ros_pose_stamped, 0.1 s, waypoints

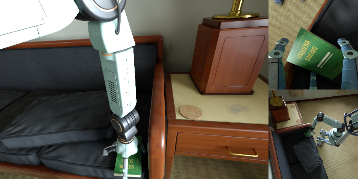R 371 95 404, -1 10 -100, 64 76 6, 142, tips 0 -82 147, 71 41 147, -71 41 147. Camera 228 -232 966, 46 72 -52, 81 -58 -8
pose: {position: {x: 0.3708, y: 0.0948, z: 0.4043}, orientation: {x: -0.341, y: -0.939, z: -0.042, w: 0.023}}
gripper: {position: 0.1421}
thumb: {thumb_x: 0.0000, thumb_y: -0.0819, thumb_z: 0.1467}
index: {index_x: 0.0708, index_y: 0.0408, index_z: 0.1467}
middle: {middle_x: -0.0708, middle_y: 0.0408, middle_z: 0.1467}

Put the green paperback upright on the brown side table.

pose: {position: {x: 0.3720, y: 0.0954, z: 0.3981}, orientation: {x: -0.341, y: -0.939, z: -0.044, w: 0.021}}
thumb: {thumb_x: 0.0000, thumb_y: -0.0818, thumb_z: 0.1467}
index: {index_x: 0.0707, index_y: 0.0407, index_z: 0.1468}
middle: {middle_x: -0.0707, middle_y: 0.0407, middle_z: 0.1468}
